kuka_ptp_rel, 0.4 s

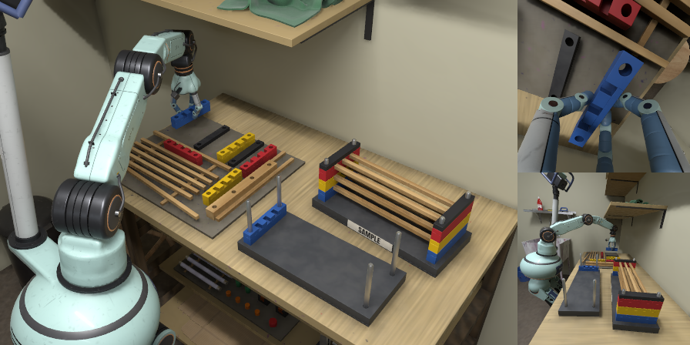R joints -32 53 48 -5 71 -54, 552 356 84, 0 1 -100, 4 100 1, 22, tips 0 -25 147, 14 10 145, -12 10 145. Torso joints 220. Base. Camera -426 -884 1033, 57 55 -61, 67 -74 -4

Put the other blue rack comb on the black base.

PTP_REL {A1 5.37, A2 -14.85, A3 25.18, A4 0.86, A5 -11.14, A6 16.62}
GRIP(7.8)
